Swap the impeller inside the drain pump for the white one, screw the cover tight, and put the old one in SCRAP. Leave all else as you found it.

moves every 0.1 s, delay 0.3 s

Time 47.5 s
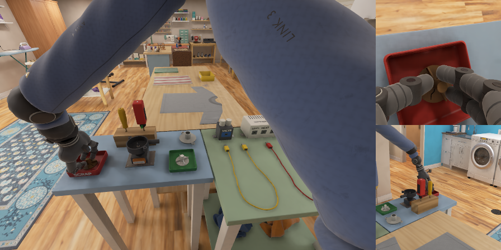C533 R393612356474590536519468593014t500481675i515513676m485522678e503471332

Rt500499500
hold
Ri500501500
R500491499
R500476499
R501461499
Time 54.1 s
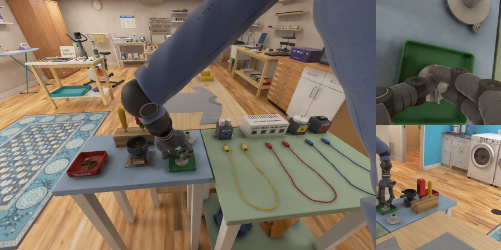C533 R490611362521591537594471518000t500488675i515500674m485515678e551461337

R498468499m500479491
R494456499500497499500t500518491i500494497m500478490
R489452499500493499500i500493497m500477490e513475475
R480461500500488500500t500520490i500492496m500476489e508481480
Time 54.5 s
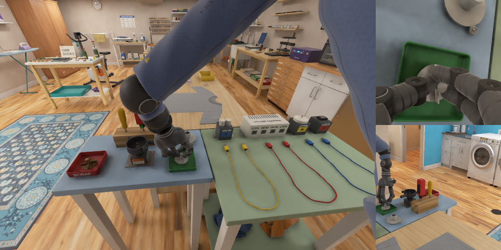C533 R490604362521591537594471518000t500488675i515500673m485514678e554457334

R473474501500484500500t500522488i500491495m500474488e503489488
R469482501500482500500t500524487i500490494m500473487
R469484501500481500500
R469484500500481500500t500526485i500488493m500470485
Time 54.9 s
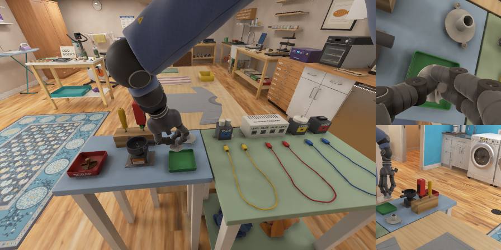C533 R483589363516590540589470533000t500488675i515499673m485514678e557449326

R469484500500481501500t500526486
R470484500500481501500
R470484501500481501500e504498498
R470483501501481500500e503498498
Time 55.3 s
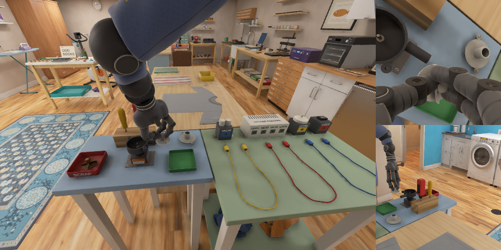C533 R469582363504590542576470557000t500489675i515498673m485514678e558447324

R469483500501481500500e504501500
R470484501500482501500e505503502
R471486502500482501500e505503504
R475493500500484501500
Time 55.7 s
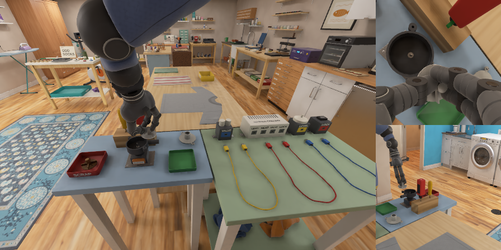C533 R456575364492590542557469576000t500489675i515498673m485514678e558446322

R481503500500488500500
R490513500500494500500
R496519499
R499521498
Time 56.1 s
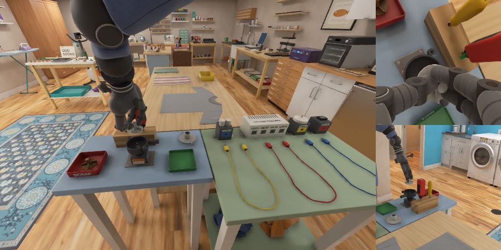C533 R446573364483590539539470587000t500489675i515498673m485514678e558448324

R499521498
R499520498
R499518499e495508509
R499510499
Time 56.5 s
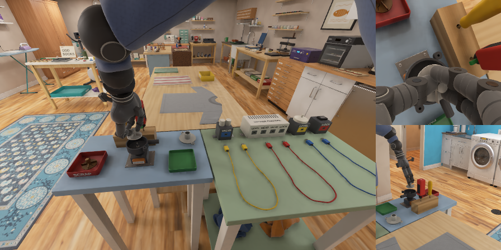C533 R445582364482590539537470588000t500489675i515498673m485514678e555452329

R500503499
hold
hold
hold
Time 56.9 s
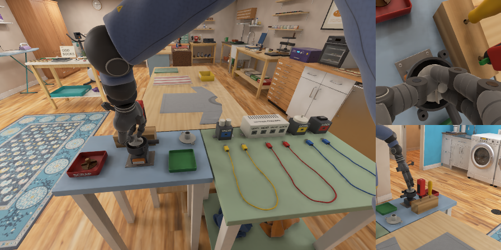C533 R445587364482590539537470588000t500489675i515498673m485514678e553454331

R498501500499500496500
R497503500498500492500t500525487m500469484
R497504500498500492500
R498504499498500493500
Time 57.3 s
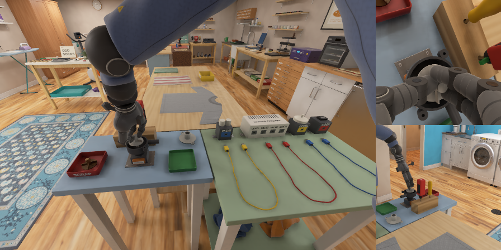C533 R445587364482591539537470588000t500489675i515498673m485514678e553454331

R499504499499500495500
R499505500
R499505500
R500507499
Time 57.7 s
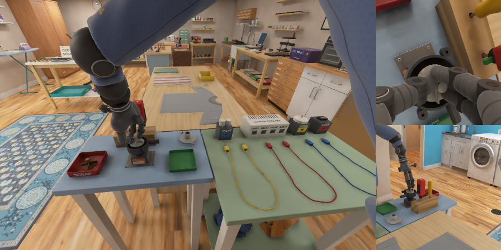C533 R445589365493593536534469589000t500489675i515498673m485514678e544454330

R500509500
R500511500t500527484m500472487
R500513500
R500513500
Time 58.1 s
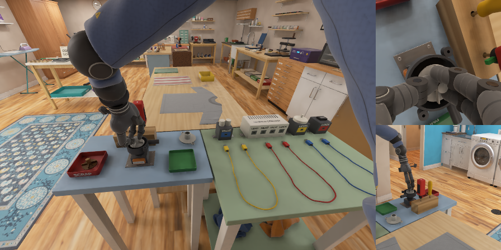C533 R444590365493593536534468589000t500489674i515498673m485515678e543454331

R500513501
R500513501
R500513501
R500513501
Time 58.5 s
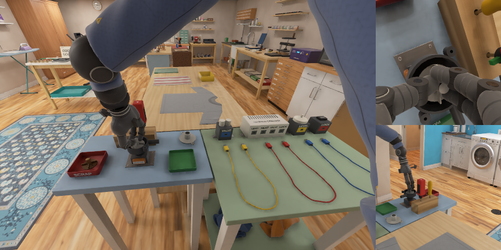C533 R444593365493593536533468589000t500490673i515498673m485516678e542456332

R500512501
R500513501
R500514502
R500499501
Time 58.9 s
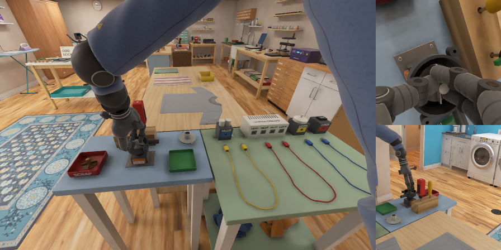C533 R444595365493593536533468589000t500491673i515499673m485516678e541457333

Rt500524487
hold
hold
hold
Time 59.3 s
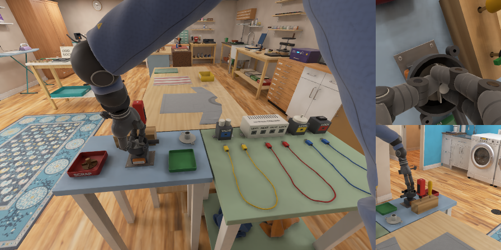C533 R445594365494593536533468589000t500491673i515499673m485516679e542456332

hold
R500499501
R500497502
R499497501500500500500
hold
Rt500527485m500472487
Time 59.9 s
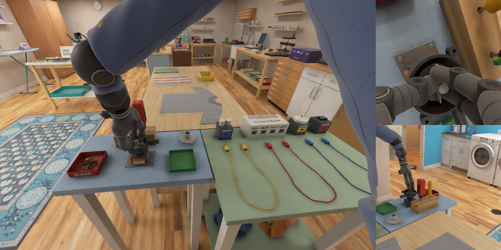C533 R445594365493593536533469589000t500490674i515498672m485515679e543456332

hold
Rt500521489i500491496m500478491
Rt500507497i500497499m500492498
R499499500t500499500i500501500m500501500
Rt500498500i500502500m500502500
Rt500497499i500503499m500503499
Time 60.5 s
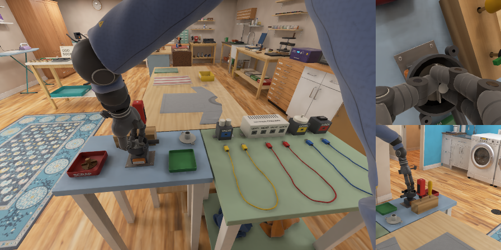C533 R445594365493593535533469589000t500489674i515499673m485516679e543456332

Rt500497500i500504500m500504499
Rt500497500
R500497499t500495501i500507502m500504500
R500485498t500483502i500521504m500510500
